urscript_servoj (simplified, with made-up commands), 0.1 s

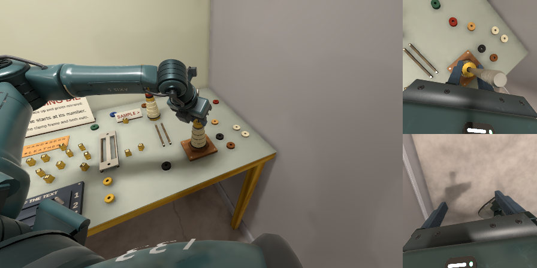R joints 2 20 -130 18 15 3 -122, -32 -372 320, -19 -5 -98, -81 58 13, 110. L joints 96 54 -94 118 -113 73 60, 502 195 950, 50 -7 -86, -14 -99 0, 32. Torso joints 341. Base. Head 21 42. Camera 107 30 1275, 69 27 -67, 36 -93 0
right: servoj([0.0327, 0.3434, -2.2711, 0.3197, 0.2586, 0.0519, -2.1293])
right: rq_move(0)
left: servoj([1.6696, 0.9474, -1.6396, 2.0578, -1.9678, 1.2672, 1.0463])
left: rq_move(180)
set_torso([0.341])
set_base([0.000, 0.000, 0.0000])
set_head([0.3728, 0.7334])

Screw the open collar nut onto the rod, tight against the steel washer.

right: servoj([0.0307, 0.3396, -2.2771, 0.3110, 0.2606, 0.0568, -2.1247])
left: servoj([1.6659, 1.0282, -1.6385, 2.0103, -1.7814, 1.0950, 0.5337])
left: rq_move(203)
set_base([0.000, 0.000, -0.0001])
set_head([0.3721, 0.7309])
